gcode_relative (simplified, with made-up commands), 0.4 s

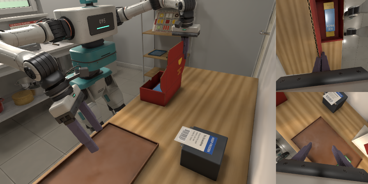R 523 -493 96, 36 17 -92, 61 -79 9, 89. L 579 149 173, -1 14 -99, -100 -4 0, 2. Base. Camera 867 -748 480, -49 72 -50, 84 54 -5

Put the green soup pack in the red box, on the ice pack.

T1 G91 G1 X12.3 Y-120.3 Z-15.2 A5.5 B-1.0 C-25.6 S89.2
T2 G91 G1 X0.0 Y0.0 Z0.0 A0.0 B0.0 C0.0 S0.0
